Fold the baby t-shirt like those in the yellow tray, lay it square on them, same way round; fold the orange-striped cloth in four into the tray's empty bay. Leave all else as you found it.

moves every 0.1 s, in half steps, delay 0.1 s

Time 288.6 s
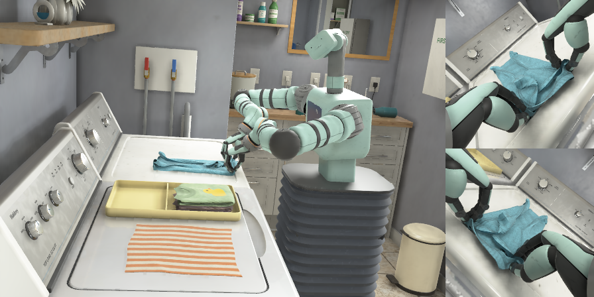C515 R519629699503598481401500484004t513533603i517549604m504551604e530582786 L521629669502598518599500488000t514464602i518452604m503454603e552581584

R496474500 L494474499
R498478499 L497478498
R500484500 L498484499
R500490500 L500490500
Rt500502500
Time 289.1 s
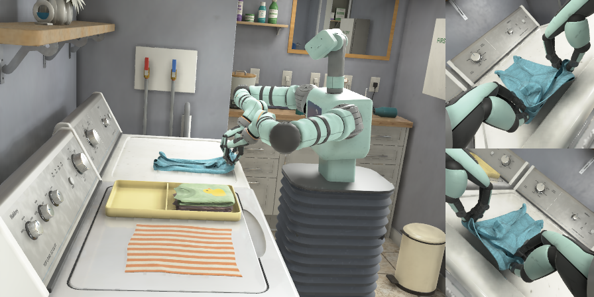C515 R518623699503598481401500484004t513533603i517549604m504550604e530577786 L519623669502598519599500488000t514464602i518452604m503454603e552576583

hold
hold
Rm500499500
Rt500503499i500498499
hold
Rm500499500
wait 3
R499494502 L497494501
R496486500 L493486500501500498500
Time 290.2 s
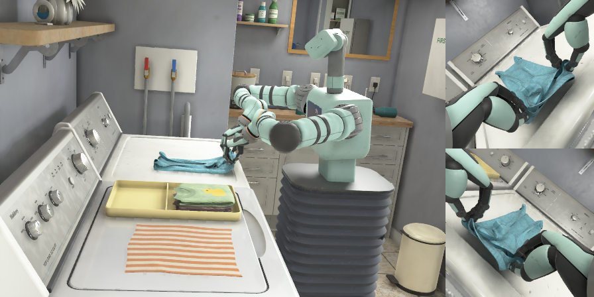C515 R517622699503598481401500484004t513534603i517549604m504550605e530577786 L519622669502598519599500488000t514464602i518452604m503454603e552576583

R491478499501500498500 L490478501
R488472500 L486472500499500497500
R486468500499500497500 L479468499
R481466500499498497500 L477466500
R479466499499498497500 L477466500499502497500
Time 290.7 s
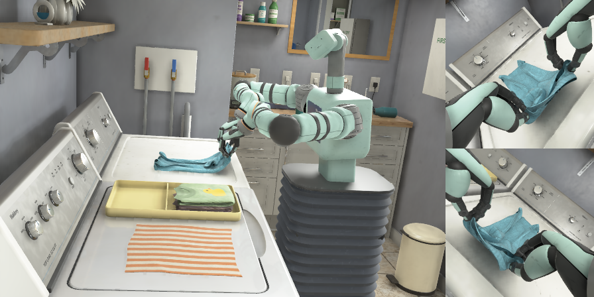C515 R514615699505598481401502483004t513534603i517549604m504550605e530572786 L515615669504598519599498488000t514464602i518452604m503454603e551571584

R477468500501500498500 L477468500
R477470500502500497500 L475470499499500497500
R475470499500500496500 L474470500500500496500
R472472499499500497500 L472472499
R471474501499500497500 L472474499499500497500
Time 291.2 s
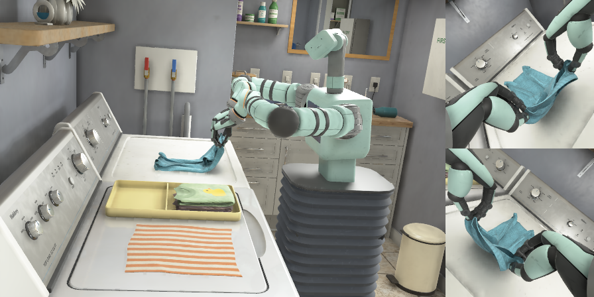C515 R506606699508598482402505483004t513534603i517549604m504550605e530566786 L507606668508598518599495487000t514464602i518452604m503454603e550565586

R472474499499498497500 L472474499499500497500
R472478499501498498500 L474478500499502497500
R479484499501500498500 L479484499
R487488499 L487488499
R493494500 L494494501500500500500
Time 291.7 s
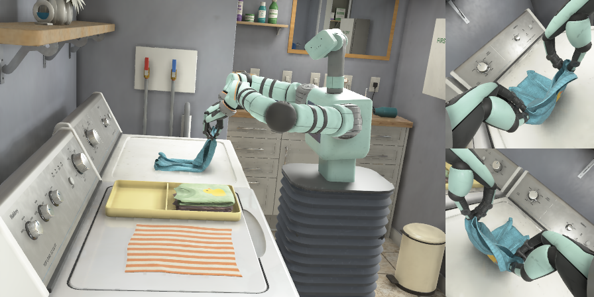C515 R499600699511598482402508482004t513534603i517549604m504550605e529563785 L500600668510598518599492487000t514464602i518452604m503454603e548562588

R499498502500500500500
hold
hold
B501500500
B509499500
B521498499
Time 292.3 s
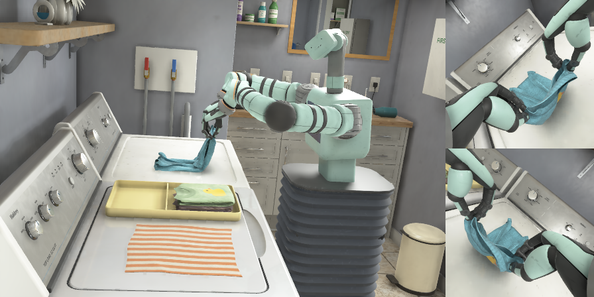C515 R498600699511598482402508482004t513534603i517549604m504550605e529563784 L499600668510598518599492487000t514464602i518452604m503454603e547562589

B531498498
B532498498
B523499499
L508496498500500500500
hold
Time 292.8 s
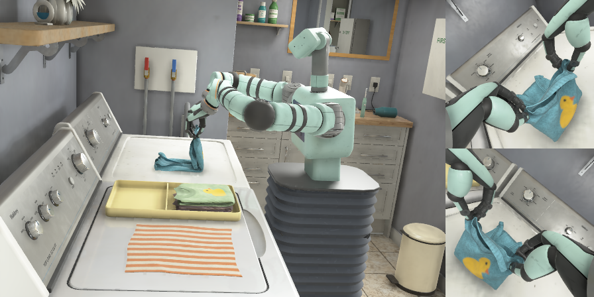C515 R482601699512598482402509483004t513534603i517549604m504550605e516563784 L483601668511598518599491486000t514464602i518452604m503454603e533562589

hold
R503502499
hold
L493506500
hold
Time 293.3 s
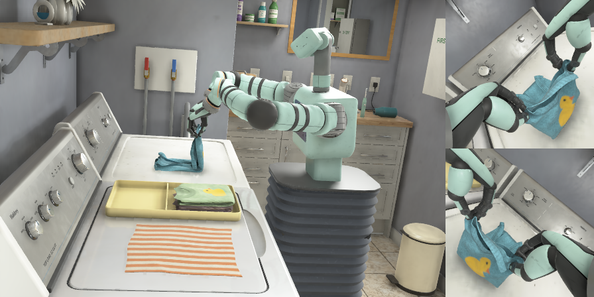C515 R484600699511598482402508483004t513534603i517549604m504550605e516563784 L485600668511598518599491486000t514464602i518452604m503454603e533562589

hold
hold
hold
hold
hold
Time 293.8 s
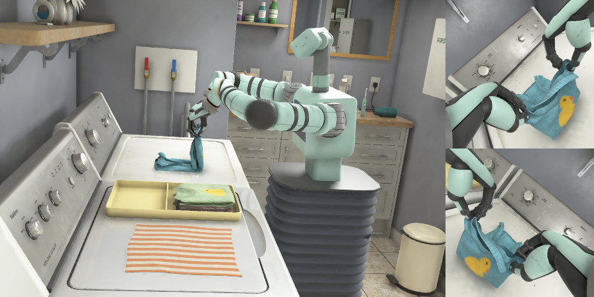C515 R485600699511598482402508483004t513534603i517549604m504550605e516563784 L485600668511598518599492486000t514464602i518452604m503454603e533562589

hold
R497500501 L497500501
R487500502499500497500 L487500502499500497500
R476504501501498494500 L476504501499500494500
R469506500503498492500 L469506500500502493500
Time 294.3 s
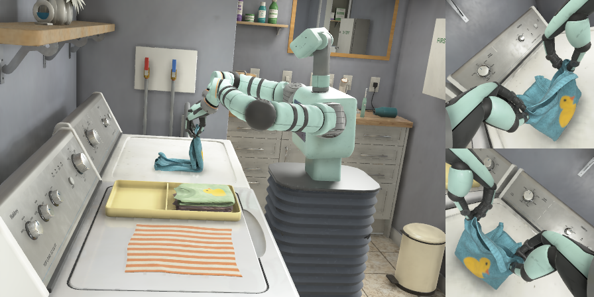C515 R483600699512598482402509483004t513534603i517549604m504550605e515563784 L484600668512598518599491486000t514464602i518452604m503454603e532562590

R467508501501498491500 L467508501500502493500
R467508501500498493500 L467510501500500493500
R467510501501498494500 L466512502498500492500
R467514501503498492500 L466512502498502492500
R467516503501498491500 L468514502500502493500
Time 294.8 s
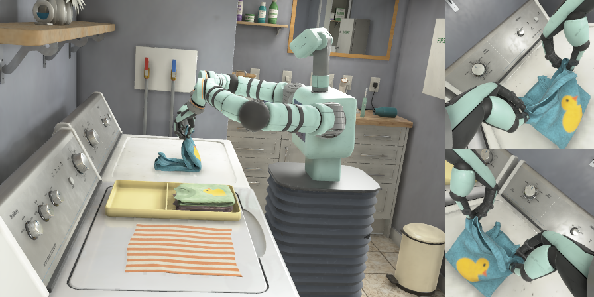C515 R473602699520597484403517481004t513534603i517549604m504550605e513565780 L474602668520597516597482485000t514464602i518452604m503454603e528564595

R468516502501500494500 L471516501499500494500
R471520501501500494500 L471520501499500494500
R473524502501498494500 L471522501500502493500
R473526502501498494500 L473526502500502493500
R474528500500498493500 L475528503499500494500
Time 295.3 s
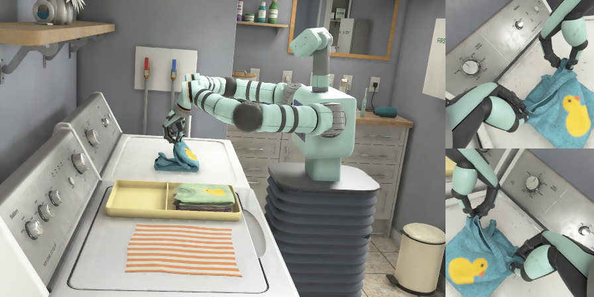C515 R464607700528595486405525480004t513534603i517549604m504550605e511569775 L465607669528595515595475484000t514464602i518452604m503455603e524568602

R476528501500500493500 L475530503499500494500
R477530502501500494500 L477530502500502493500
R478532501501498494500 L478530501500502493500
R478530501501498494500 L478530501497502493500
R481530500503498492500 L480532502497502493500
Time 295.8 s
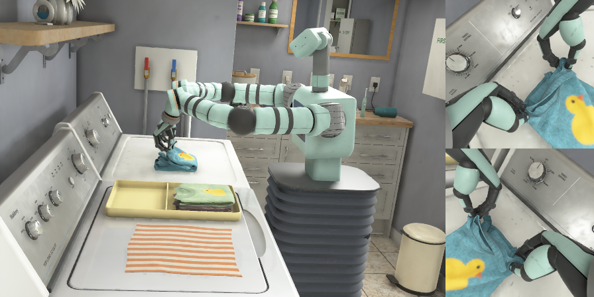C515 R457616700536592487408533478004t513533603i517549604m504550605e510574769 L458615669535592515593467483000t514464602i518452604m503455603e521572611

R481532500503498492500 L483532501500502493500
R484530499501500494500 L484530499500500493500
R487528499501500494500 L486528500499500494500
R490522501500498496500 L490522501498502496500
R494516501499498497500 L494516501499502497500
